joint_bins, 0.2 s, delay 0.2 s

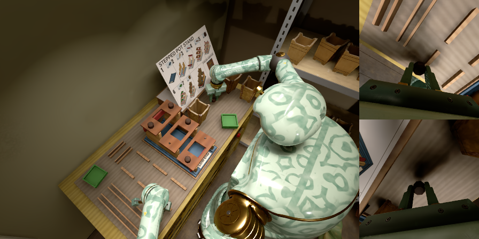R joints 84 63 -91 103 108 -93 -74, 470 -344 860, 1 0 -100, -60 -80 0, 28. L joints 55 78 -67 137 100 -99 -67, 321 312 864, 0 0 -100, 41 -91 0, 28. Torso joints 296. Base. Camera 148 371 1739, 37 -44 -82, -79 -61 -3

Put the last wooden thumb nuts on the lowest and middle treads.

126 131 131 158 128 120 90 0 148 108 120 121 145 111 218 0 128 128 128 128
